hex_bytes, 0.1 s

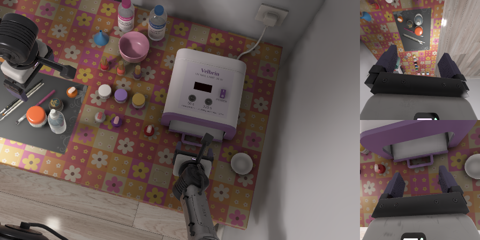R 183 1357 400, 14 69 71, 98 0 -20, 78. L -222 1067 482, 3 100 -1, -49 1 -87, 94. Camera 1426, 10 93 34, 99 -11 0

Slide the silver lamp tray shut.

8348017857F47FE7FD000800800800800800800000
